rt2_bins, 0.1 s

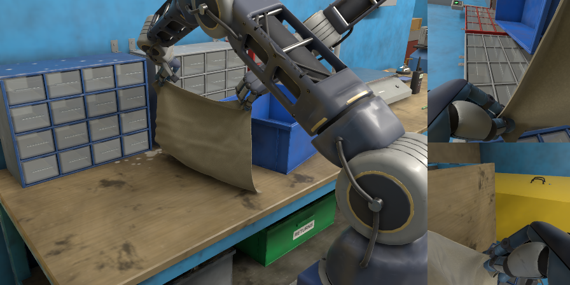R 628 -22 1145, 65 -4 -76, -3 100 -7, 0, tips 13 40 105, 23 41 105, 4 40 106, -11 38 102. L 929 11 1146, 59 6 -81, -28 95 -14, 0, tips 13 -35 105, 17 -43 106, 3 -37 105, -11 -38 103. Camera 27 586 1393, 71 -60 -38, -65 -76 0

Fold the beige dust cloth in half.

0 127 138 119 129 129 129 255 128 128 128 128 128 128 128 128 128 128 128 128 127 138 119 126 128 128 255 128 128 128 128 128 128 128 128 128 128 128 128
